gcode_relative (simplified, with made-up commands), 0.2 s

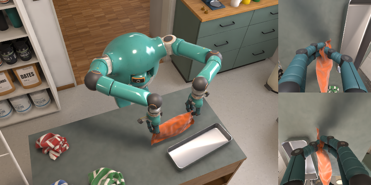R 551 -143 1005, -1 0 -100, -100 1 1, 0, tips 0 -14 143, 12 -3 145, -12 -3 144. L 555 104 1003, 0 0 -100, 100 0 0, 0, tips 0 5 144, 12 -8 147, -12 -13 146. Base. Camera 1146 -513 2101, -59 29 -76, 45 89 -1

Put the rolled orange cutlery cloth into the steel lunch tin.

M100 (base) 11.8 26.5 1.6
